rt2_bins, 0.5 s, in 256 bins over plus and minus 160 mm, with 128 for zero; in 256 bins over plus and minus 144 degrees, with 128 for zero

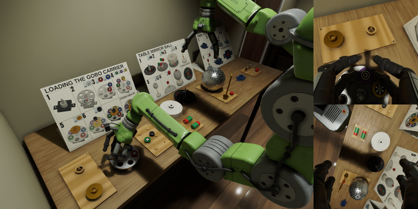R 648 38 369, 0 2 -100, 70 71 1, 126, tips 18 -74 147, 18 74 147, -18 74 147, -18 -74 147. L 461 511 73, -4 57 -82, 100 7 0, 26, tips 18 21 146, 18 -21 146, -18 -22 147, -18 22 147. Base. Camera -61 517 699, 74 -29 -61, -35 -94 2

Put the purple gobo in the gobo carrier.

0 128 128 128 128 128 128 0 128 128 128 128 128 128 128 128 128 128 128 128 128 128 121 128 128 128 204 128 128 128 128 128 128 128 129 128 128 127 128 128 128 128
